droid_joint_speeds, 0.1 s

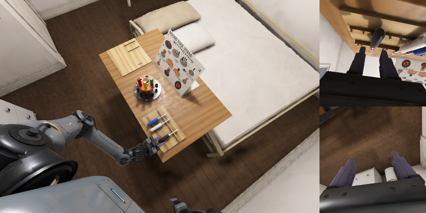R joints 43 49 -120 123 -36 -44 -1, 63 -173 171, -20 15 -97, -60 -80 0, 80. L joints 13 30 -101 80 49 -27 49, 304 100 75, 73 -25 -64, 33 94 0, 34. Torso joints 746. Base. Camera 204 34 1013, 29 22 -93, 61 -79 0

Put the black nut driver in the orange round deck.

[0.00, 0.01, 0.00, 0.00, 0.00, 0.00, -0.01, 0.15, -0.10, -0.12, 0.05, -0.41, -0.07, 0.22, 0.19, 0.64, 0.000, 0.000, 0.000, 0.00]
